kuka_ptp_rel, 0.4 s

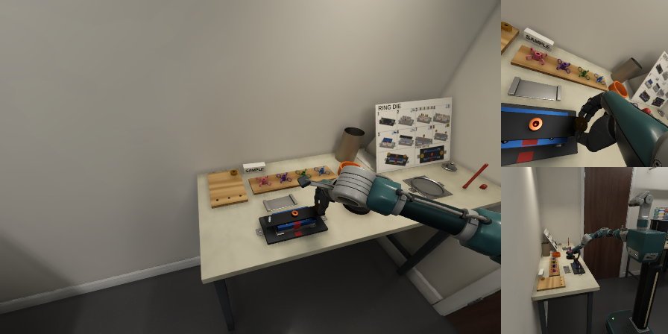R joints 61 80 -68 123 47 -72 74, 488 -321 74, 2 3 -100, 91 -41 1, 22, tips 15 28 124, 24 66 125, 7 65 125, -10 42 56, -22 42 51. Torso joints 618. Base. Head -11 38. Camera 136 -22 552, 77 -15 -62, -19 -98 0

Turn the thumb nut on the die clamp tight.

PTP_REL {A1 2.08, A2 -11.56, A3 0.32, A4 -4.42, A5 -1.02, A6 -27.34, A7 29.49}
GRIP(23.6)
SET_thumb({thumb_x -3.8, thumb_y -18.7, thumb_z 5.2})
SET_index({index_x 1.4, index_y 10.6, index_z 2.6})
SET_middle({middle_x 0.5, middle_y 9.3, middle_z 2.8})
